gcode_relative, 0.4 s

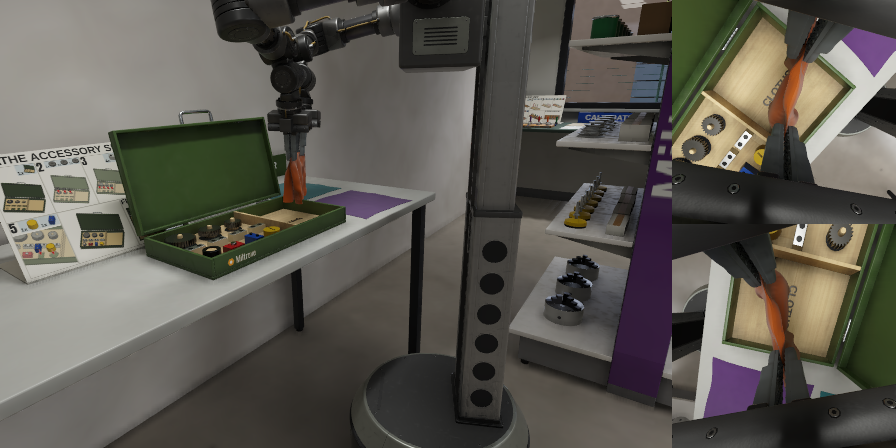R 431 -43 213, 5 15 -99, 100 0 5, 5. L 429 47 214, 5 -16 -99, -100 0 -5, 4. Base. Camera 82 1205 391, 18 -94 -30, -98 -18 -2

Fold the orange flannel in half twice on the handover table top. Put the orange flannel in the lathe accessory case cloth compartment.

T1 G91 G1 X-0.6 Y-0.7 Z-0.2 A0.0 B0.0 C0.0 S6.9
T2 G91 G1 X0.4 Y-0.6 Z-1.2 A0.0 B0.0 C0.0 S1.3
M100 (base) 0.0 0.0 1.9
